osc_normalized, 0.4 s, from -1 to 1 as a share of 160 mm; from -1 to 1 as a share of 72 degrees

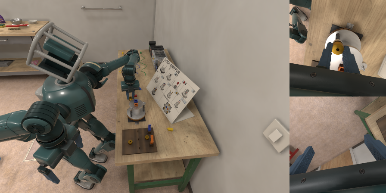R 317 -361 333, 0 0 -100, 0 100 0, 110. L 314 193 138, -1 1 -100, 88 48 0, 23. Base. Camera 606 -522 820, -20 73 -66, 96 29 3

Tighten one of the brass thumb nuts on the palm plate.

[0.000, 0.000, 0.000, 0.000, 0.000, 0.000, -1.00, 0.000, 0.000, 0.000, 0.005, -0.001, 0.613, 0.30, 0.000, 0.000, 0.000]
